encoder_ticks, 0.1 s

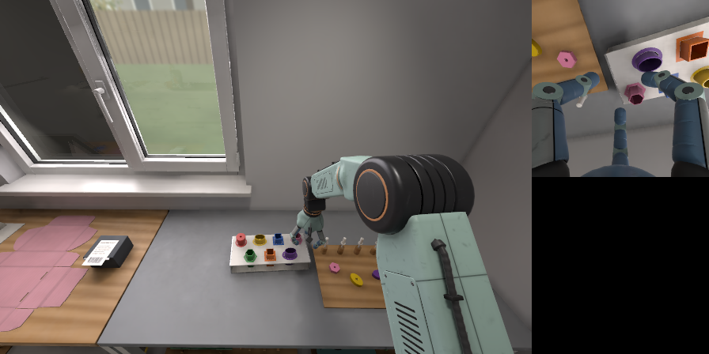R joints -8 38 90 0 46 -41, 545 78 161, 0 1 -100, 66 75 1, 61, tips 0 -38 147, 33 19 147, -33 19 147. Torso joints 310. Base. Camera 57 213 799, 81 3 -58, 4 -100 0
1959,2485,3075,2044,2571,1585,61,0,-38,147,33,19,147,-33,19,147,310,0,0,2048

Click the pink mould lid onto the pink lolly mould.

2018,2483,3117,2047,2534,1561,61,0,-39,146,33,19,147,-33,19,146,310,0,0,2048
